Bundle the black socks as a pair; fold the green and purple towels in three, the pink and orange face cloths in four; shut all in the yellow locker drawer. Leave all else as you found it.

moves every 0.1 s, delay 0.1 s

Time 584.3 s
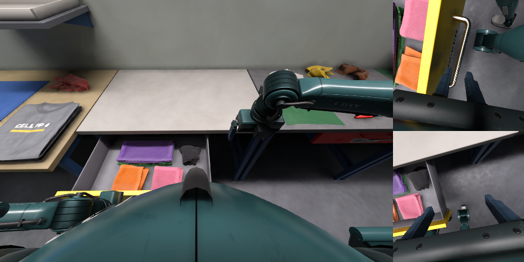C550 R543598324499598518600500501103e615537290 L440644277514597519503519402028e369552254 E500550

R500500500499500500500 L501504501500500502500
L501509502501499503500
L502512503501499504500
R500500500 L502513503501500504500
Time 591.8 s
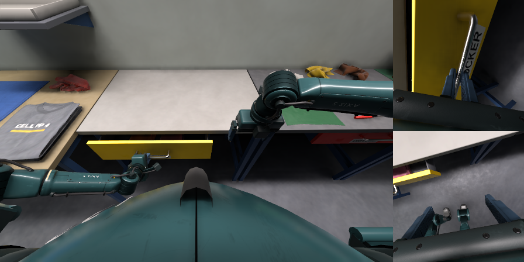C550 R543598323500599517600500501103e615538291 L442655340499559581500581441012e387575277 E500550

L501496515503500500500
L501496515504500500500
L501496514
L501496513503501500500
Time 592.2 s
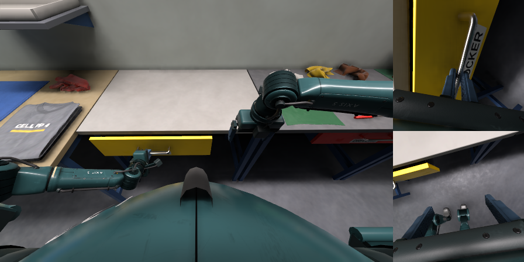C551 R543598323500599517600500501103e615538290 L442655346499555583500583445012e389576278 E500550

L501496514503500500500
L501496514504500500500
L501496514504500500500
L501496512e504499506
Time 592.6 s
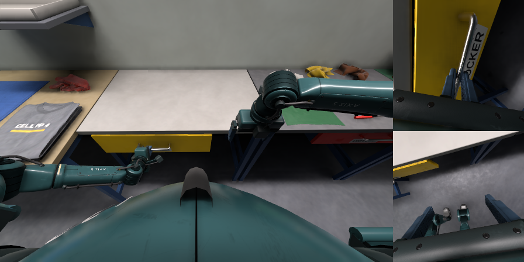C551 R543598323500599517600500501103e615538290 L442655351499553585500585447012e391576279 E500550

L501496511503500500500e504499506
L501496507
hold
L501496501
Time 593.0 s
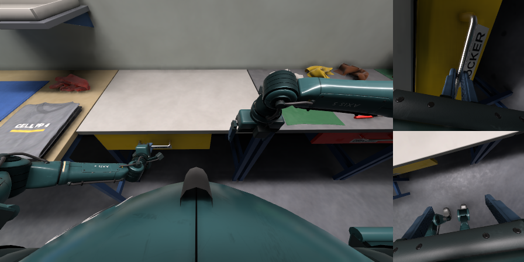C551 R543598323500599517600500501103e615537290 L441655355499550586500586450012e392577281 E500550

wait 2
L501496503
L501496504
L501496505
L501496504
L501495504
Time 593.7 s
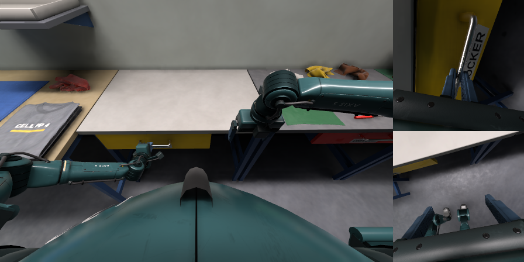C551 R543598323500599517600500501103e615537290 L441655356499550586500586450012e393577282 E500550

L501495505
L501495505
L501495505
L501495505
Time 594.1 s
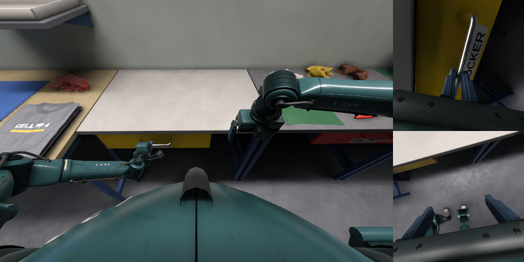C551 R543598323500599517600500501103e615537290 L441655357499551586500586449012e393577282 E500550

L501495505
L501495505
L501495505
L501495505
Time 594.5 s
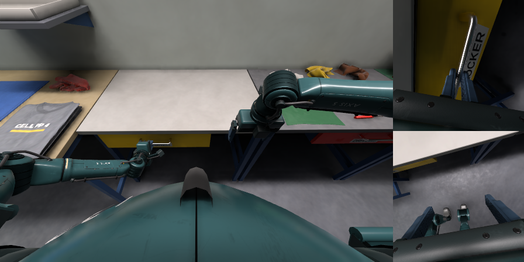C551 R543598323500599517600500501103e615537290 L441655358499551586500586449012e394577283 E500550

L501495505
L501495505
L501495505
L501495505
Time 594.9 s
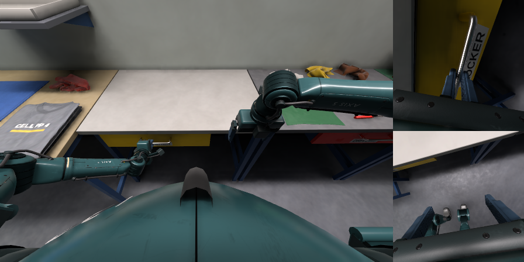C551 R543598323500599517600500501103e615537290 L441655360499551586500586449012e394577283 E500550

L501495505
L501495505
L501494505
L501494504
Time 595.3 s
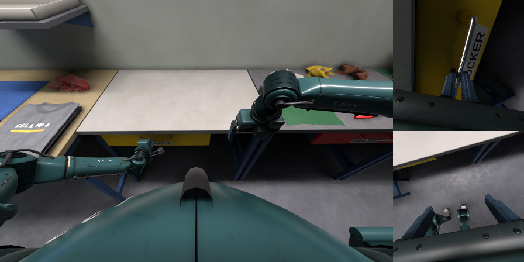C551 R543598323500599517600500501103e615537290 L441655361499551586500586449012e395577284 E500550

L501494504
L501495504
L501495505
L501495507
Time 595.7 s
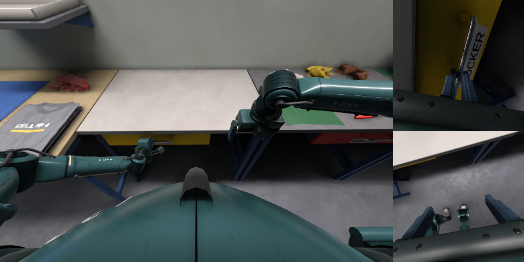C550 R543598323500599517600500501103e615537291 L442655362499551586500586449012e395577284 E500550

L501495508
L500500500500500500500
hold
L500499499
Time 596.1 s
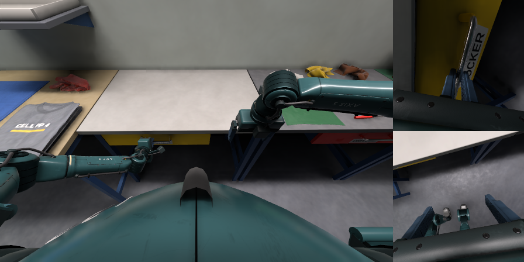C550 R543598323500599517600500501103e615537291 L442655363499551586500586449012e395577284 E500550

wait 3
L500499500
L500499501
L500499502
L500499503
hold
L500499504
L500499505
L500499506
L499499507
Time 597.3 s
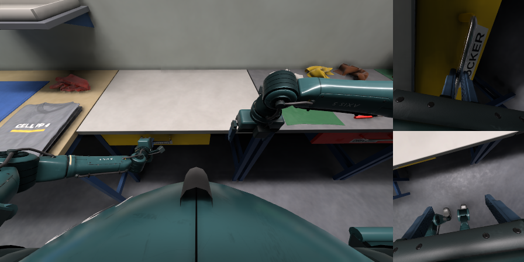C550 R543598323500599517600500501103e615538291 L442655363499552586500586448012e395577285 E500550

L499498507
L499498508
hold
L499497507
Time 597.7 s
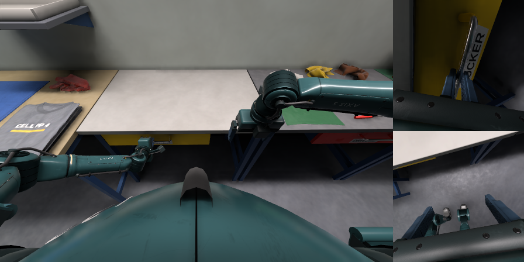C550 R543598323500599517600500501103e615537291 L442656364500552585500585448012e395577285 E500550

hold
hold
L500500500500500500500
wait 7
L500500500500500500508
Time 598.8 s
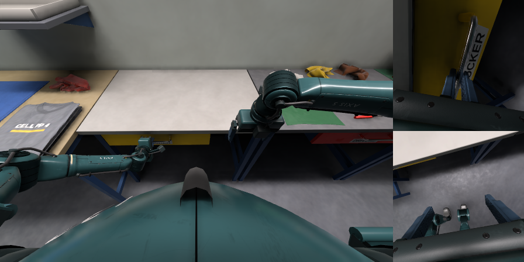C550 R543598323500599517600500501103e615538291 L442656364500552585500585448012e396577285 E500550

L500499502
L499497504501500500500
L499497504502500500500
L499499502501500500506
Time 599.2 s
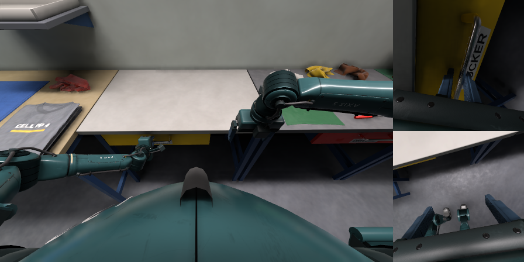C550 R543598323500599517600500501103e614538291 L442655365500552586500586448020e396577285 E500550

hold
L500500499500500500507
L500500498
L500500498500500500505
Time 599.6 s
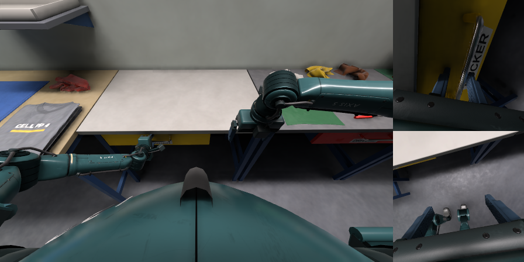C550 R543598323500599517600500501103e614538291 L441654365500551586500586449033e396577285 E500550

L500499497
L500498497500500500503
L500497494
L500495491500500501504
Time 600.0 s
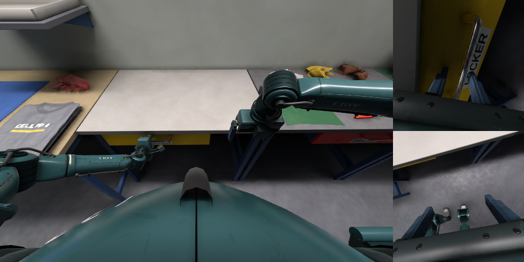C550 R543598323500599517600500501103e615538291 L442654364500551586500586449041e395577284 E500550

L499493487
L500491484500499500503
L500490482
L500489482500500500505
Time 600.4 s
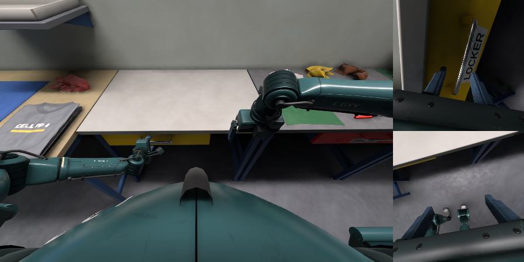C550 R543598323500599517600500501103e615537291 L442651358499551586500586449048e392575282 E500550

L500488481498501500500
L500488481496500500505
L498487481493500500500e488485496
L498486480491500500506e487482496
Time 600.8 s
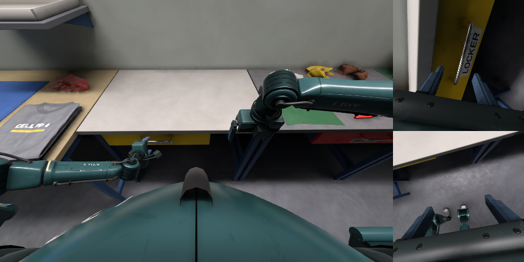C550 R543598323500599517600500501103e615537291 L441646350499554584500584446058e387572279 E500550

L497484479490500500500e486481494
L497483477490500500505e486481492
L495481476490500500500e486480490
L494479476490500500505e486480488
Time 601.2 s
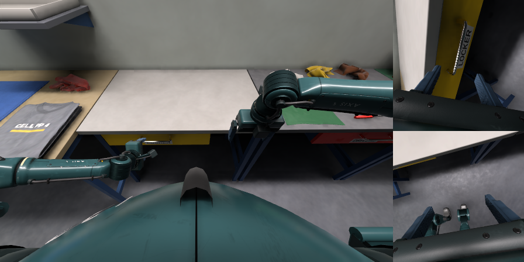C550 R543598323500599517600500501103e615537291 L440639341499565576500576435069e382565276 E500550

L494478475490500500500e485479486
L494477474490500500506e486479485
L493475473490500500500
L492473472490500500500
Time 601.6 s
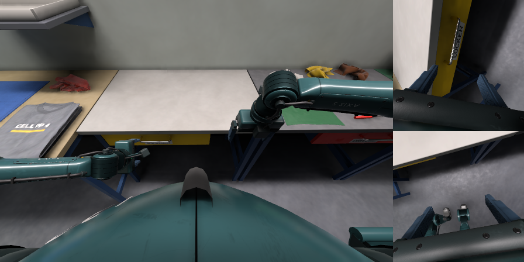C550 R543598323500599517600500501103e614538291 L437630330499576565500565424080e375556271 E500550

L494480479492500500500
L497491490
hold
hold
